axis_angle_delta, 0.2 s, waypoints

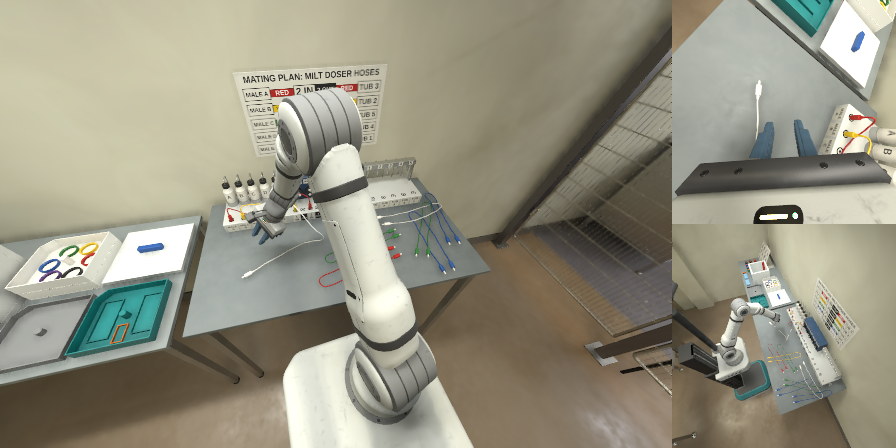R 560 238 140, 13 53 -84, 80 45 40, 28. Base. Head -17 47. Camera 0 127 747, 65 -20 -73, -29 -96 0

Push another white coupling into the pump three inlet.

position: -1.7 1.4 -2.0; rotation: 0.44 0.84 -0.32 17.2
base: 0.0 0.0 0.0
head: 0.0 -0.2
